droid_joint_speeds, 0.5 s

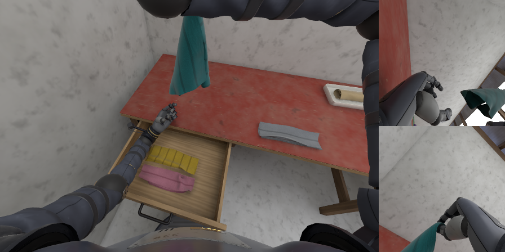R joints 114 13 -83 109 32 -115 89, 546 -19 1331, 69 -20 -69, 66 -20 72, 0, tips 15 38 125, 17 52 126, 7 45 62, -10 43 56, -22 42 51. L joints 26 3 -11 36 148 -81 -12, 566 74 927, -18 -65 74, -96 27 0, 29, tips 15 -16 124, 15 -77 125, 6 -43 74, -10 -40 66, -22 -39 60. Torso joints 723. Base. Head 0 54. Camera 123 0 1426, 58 0 -81, 0 -100 0

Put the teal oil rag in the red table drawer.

[0.07, -0.02, -0.05, -0.01, 0.01, 0.00, 0.02, 1.00, 0.000, 0.000, 0.000, 0.000, 0.000, 0.000, 0.000, 0.000, 0.000, 0.000, 0.000, 0.000, 0.000, 0.000, 0.000, 0.04, -0.09, 0.01, -0.14, 0.05, -0.07, 0.01, 0.70, 0.000, 0.000, 0.000, 0.000, 0.000, 0.000, 0.000, 0.000, 0.000, 0.000, 0.000, 0.000, 0.000, 0.000, 0.000, 0.002, 0.000, 0.000, 0.000, 0.00, 0.00]
